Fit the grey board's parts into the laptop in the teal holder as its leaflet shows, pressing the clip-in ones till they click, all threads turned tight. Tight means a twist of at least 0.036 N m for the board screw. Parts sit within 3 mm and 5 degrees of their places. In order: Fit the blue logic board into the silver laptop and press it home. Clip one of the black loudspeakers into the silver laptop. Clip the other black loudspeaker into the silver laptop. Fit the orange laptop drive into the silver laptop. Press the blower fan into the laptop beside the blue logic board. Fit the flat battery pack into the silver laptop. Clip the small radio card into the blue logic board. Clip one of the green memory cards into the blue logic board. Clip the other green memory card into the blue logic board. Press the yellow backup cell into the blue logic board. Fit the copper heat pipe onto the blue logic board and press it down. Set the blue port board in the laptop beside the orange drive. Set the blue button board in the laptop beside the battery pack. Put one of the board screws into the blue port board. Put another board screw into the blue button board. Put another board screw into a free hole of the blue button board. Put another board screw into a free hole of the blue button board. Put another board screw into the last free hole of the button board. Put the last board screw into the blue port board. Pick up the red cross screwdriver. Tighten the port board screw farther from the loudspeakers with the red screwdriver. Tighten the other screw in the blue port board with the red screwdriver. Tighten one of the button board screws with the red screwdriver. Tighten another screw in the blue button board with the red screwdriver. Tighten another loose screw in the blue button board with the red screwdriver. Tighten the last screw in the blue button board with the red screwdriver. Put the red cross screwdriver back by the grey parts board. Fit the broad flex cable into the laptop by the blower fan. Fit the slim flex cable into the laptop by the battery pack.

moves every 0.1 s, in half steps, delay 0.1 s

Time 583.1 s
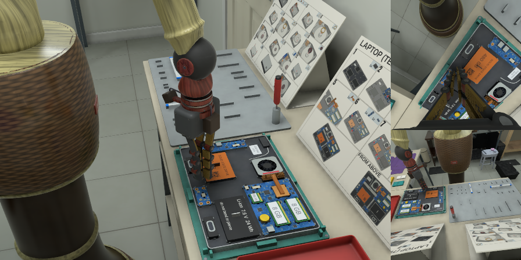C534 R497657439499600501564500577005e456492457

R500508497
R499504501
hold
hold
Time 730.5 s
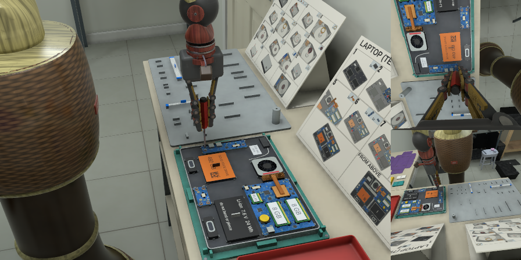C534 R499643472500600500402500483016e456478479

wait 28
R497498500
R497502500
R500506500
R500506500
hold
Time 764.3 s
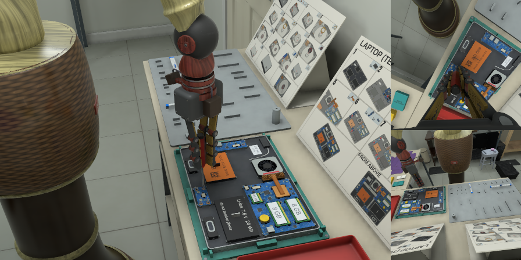C534 R498645437500600500578500563016e455482458

R499498501500610500500
R499498501500610500500
R499498501500610500500
R499498501501608499500
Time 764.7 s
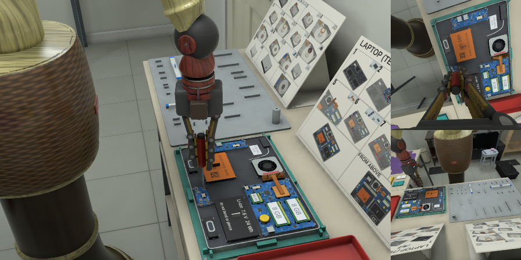C534 R498645437499600500599501489016e455482458

R499498501501608499500
R499498501500610500500
R499498501500610500500
R497498503500610500500
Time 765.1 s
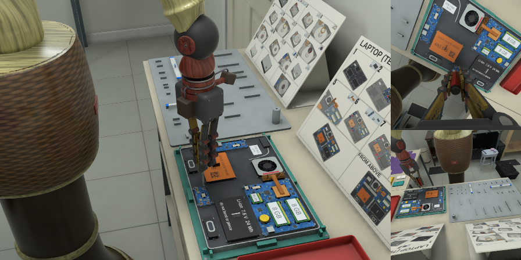C534 R498645437499600500562500422016e455482457

R497498503500610500500
R499498501500602500500
R499490501500566500500
R497484503500520500500
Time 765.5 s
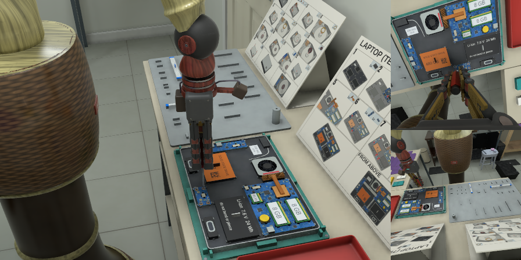C534 R498645437500600500494500400016e455482458

R497484503500462500500
R497492503500416500500
R499496501500394500500
R499496501500390500500
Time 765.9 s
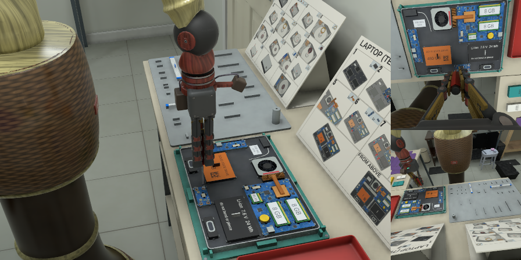C534 R498643437499600500528500404016e454480458

R499496501500392500500
R496496502500392500500
R496496502500390500500
R496496502501390499500
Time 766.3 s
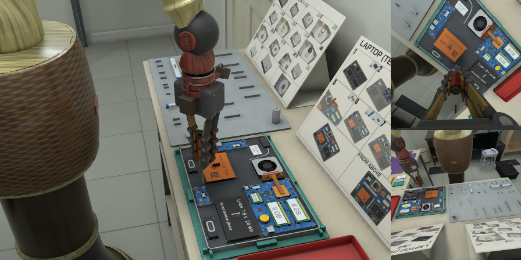C534 R498643437499600500587500451016e454480458

R499496501500392500500
R497496500500392500500
R499496501500390500500
R497498500500390500500
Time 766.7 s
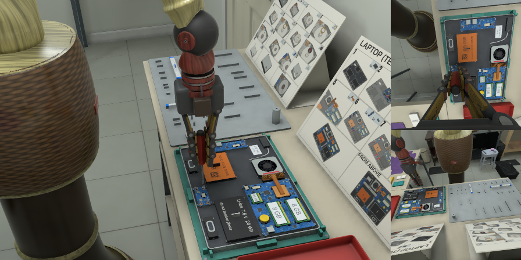C534 R498643437499600500596501527016e454480458

R497498500499390499500
R496496502499390499500
R497496503500390500500
R499496501500390500500
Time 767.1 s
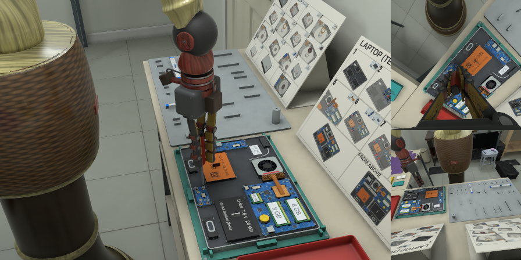C534 R498643437500600500549500587016e454480458

R499496501500390500500
R497496500500392500500
R497496500499392499500
R497496500499390499500
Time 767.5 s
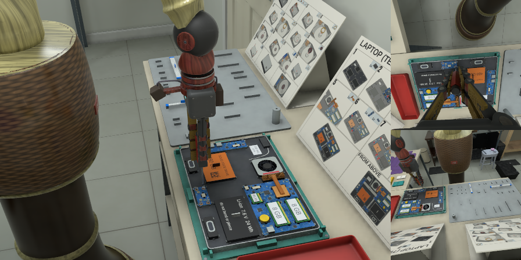C534 R498643437499600500473500596016e454480458

R499496501500390500500
R499496501500390500500
R499496501500390500500
R499498501499398499500
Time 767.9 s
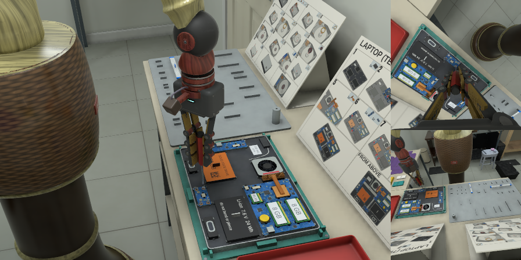C534 R498643437500600500413499549016e454481458

R499498501499434499500
R497496503
R497496503500496500500
hold
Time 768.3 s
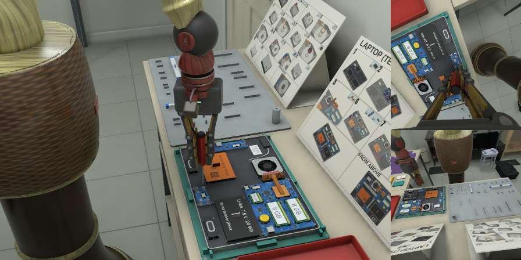C534 R498643437500600500401500512016e454481458

hold
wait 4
R496500502
R496504502
R497504500
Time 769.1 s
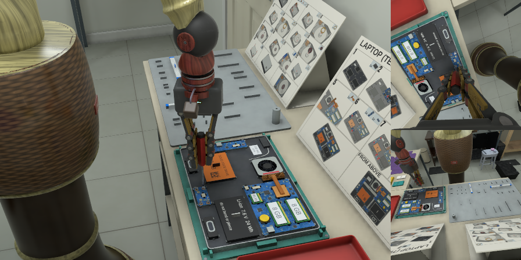C534 R498644437500600500401500512016e454481458

R499502501
R497500500
R497498500
R499496501
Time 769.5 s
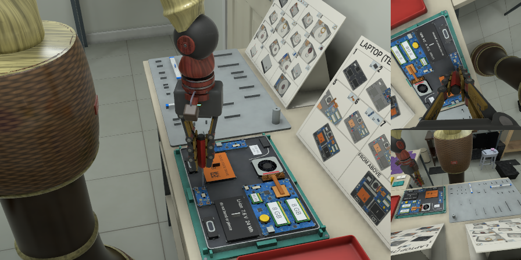C534 R498645437500600500401500512016e454482457

R499496504
R496496504
R494498503
hold
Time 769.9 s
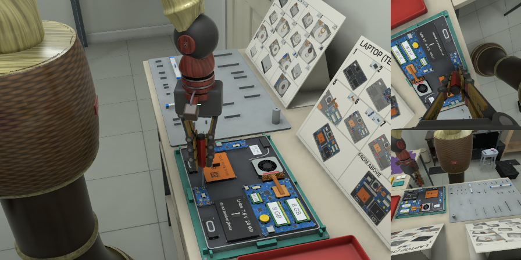C534 R498645437500600500401500511016e454482458

R497500500500506500500
R499500501501542501500
R499498501501582501500
R497498503500604500500
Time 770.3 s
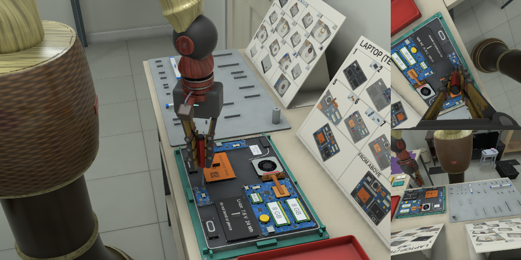C534 R498645437500600500405500531016e454482457

R497498503500610500500
R496498502500610500500
R496498502503610500500
R496498502501610499500
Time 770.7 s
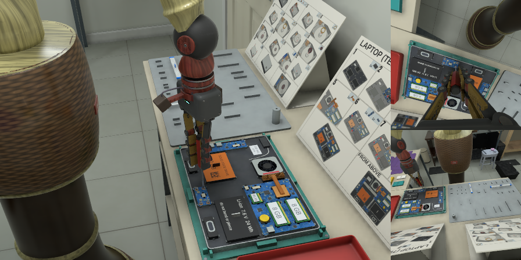C534 R498645437500600500454500589016e455482458

R497498503500608500500
R497498503500608503500
R497498503501608501500
R497498503501610499500
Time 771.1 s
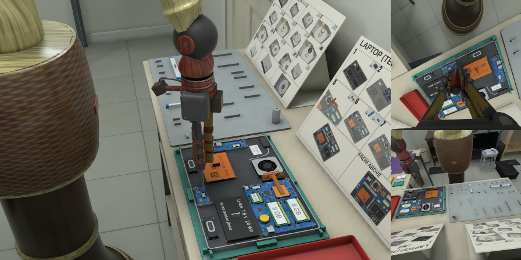C534 R498645437500600500530500596016e455482458

R497498503500610500500
R497498503500610500500
R499498501501610501500
R499498501501610499500
